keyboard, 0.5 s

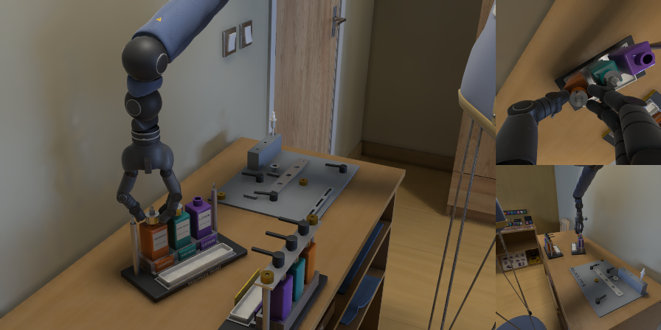R -213 678 1167, 0 100 1, 99 0 17, 29, tips 0 -27 177, 15 25 178, -15 25 178. Base. Camera 841, 0 43 90, 100 -1 0

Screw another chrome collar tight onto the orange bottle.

> a1 e1 x10 thumb 0 4 0 index 0 -4 0 middle 0 -5 0
